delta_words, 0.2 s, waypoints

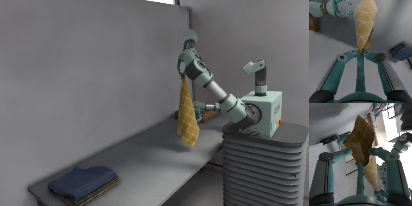R 236 537 1590, -32 17 -93, 54 -78 -33, 48, tips 0 -32 146, 28 16 147, -28 16 147. L 172 177 1468, -21 95 23, 21 28 -94, 0, tips 0 9 149, 4 -5 146, -5 -2 146. Base. Camera 1492, -2 24 97, 100 8 0

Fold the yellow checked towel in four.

R close 1i500500500m500500500 L open 54t500462470i463524459m538521459 B500500500
